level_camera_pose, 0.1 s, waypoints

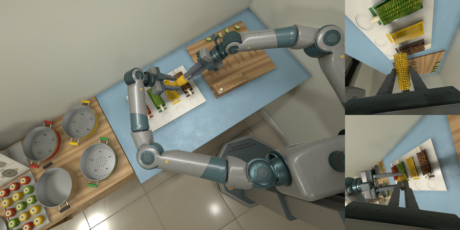R 21 856 426, -68 71 -19, 73 68 -7, 14. L -40 907 409, 67 72 19, -28 0 96, 45. Base. Camera 1086, -7 96 26, 100 7 0
R505714356432571481573568493014 L490727352567572519472500596045 B500500500

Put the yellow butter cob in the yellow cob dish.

R506713356432571480573568493000 L491726353568571519473500596033
